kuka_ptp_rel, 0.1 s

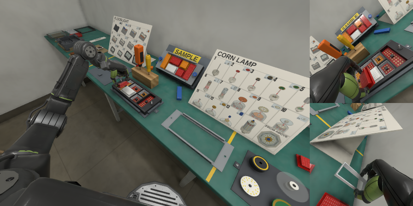R joints 52 71 -26 53 97 -83 -78, 480 -602 112, 17 -13 -98, 66 75 1, 23, tips 15 20 124, 15 74 125, 6 43 65, -9 41 58, -21 40 52. L joints 49 41 -19 88 64 -88 -16, 559 294 110, 0 0 -100, -81 58 0, 26, tips 14 -18 125, 15 -71 125, 6 -45 63, -10 -43 56, -22 -41 51. Torso joints 346. Base. Head 12 48. Camera 100 15 508, 65 14 -75, 21 -98 0

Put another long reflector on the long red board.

R: PTP_REL {A1 0.60, A2 2.01, A3 0.90, A4 1.91, A5 0.68, A6 -2.07, A7 1.55}
R: GRIP(8.7)
L: PTP_REL {A1 0.02, A2 -0.02, A3 -0.01, A4 -0.06, A5 -0.01, A6 0.01, A7 -0.03}
L: GRIP(10.7)
